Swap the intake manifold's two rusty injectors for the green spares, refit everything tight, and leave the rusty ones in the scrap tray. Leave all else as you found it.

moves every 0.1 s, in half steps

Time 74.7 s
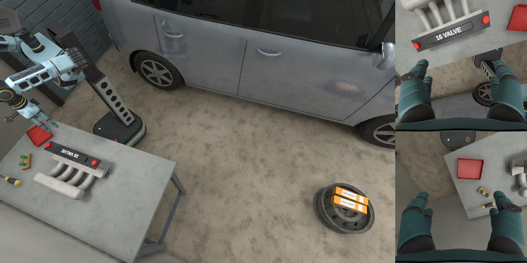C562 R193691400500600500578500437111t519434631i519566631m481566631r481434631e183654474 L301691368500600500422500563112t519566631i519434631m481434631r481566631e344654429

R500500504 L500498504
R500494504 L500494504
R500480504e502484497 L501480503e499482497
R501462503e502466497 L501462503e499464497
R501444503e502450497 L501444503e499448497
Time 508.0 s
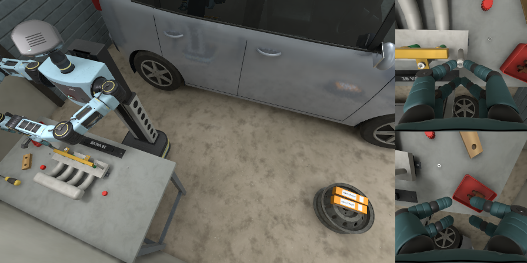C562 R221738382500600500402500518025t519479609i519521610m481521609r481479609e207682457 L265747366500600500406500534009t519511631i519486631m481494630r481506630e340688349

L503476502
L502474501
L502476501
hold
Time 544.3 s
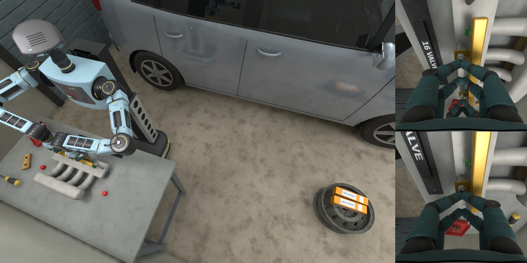C562 R282749361483598510451500413000t518496630i519506630m481506630r481496630e226679390 L318749347483598510452500412000t518505630i519494630m481497630r481507631e404695336

R517508515502656501500 L515510517502654501500
R519508512502654501500e488514511 L519510514502654501500
R519508507502654501500e484510518 L521510508503656499500e466490490
R519508503502654501500e483510520 L523510505503656499500
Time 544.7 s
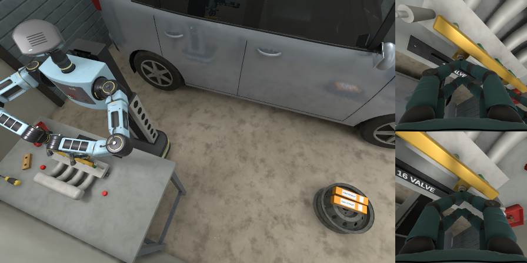C562 R286749363497598519402500482000t518496630i519507630m481506630r481496630e224682392 L321749350496598519402500482000t518505630i519494630m481497630r481507631e399694335

R520508498503656499500e481508523 L522510499503654499500
R519508493503656499500 L522510495503654499500i500526485
R515508491503656499500 L520510491503654499500
R513510487503656499500 L516510486503654499500m500525485
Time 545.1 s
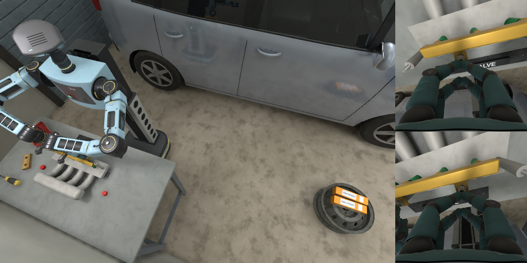C562 R290749362513598514424501565000t518496630i519507630m481506630r481496630e220682396 L325749349513598515424500565000t518505630i519494630m481497630r481507631e394692334

R510510485504656498500 L513510482502654497500
R503510483504656498500 L507510481501654498500
R500510481502654497500 L504510479499656497500
R496510483502654497500e491498514 L497510479499656497500m500525484
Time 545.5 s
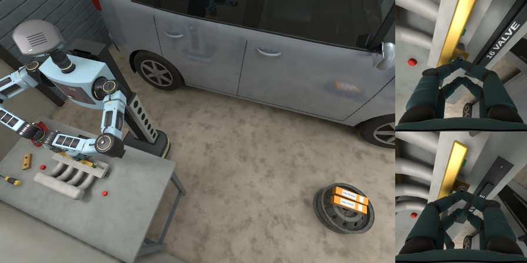C562 R291749358520598498503501600000t518496630i519507630m481506630r481496630e217683400 L327749345519598499502501600000t518505630i519494630m481497631r481507631e391689333

R492510483502654497500 L492510479499654497500
R488510485502656497500 L488510481499654497500
R486510489501656498500 L483510485499654497500
R483510494499656497500 L481510488499654497500
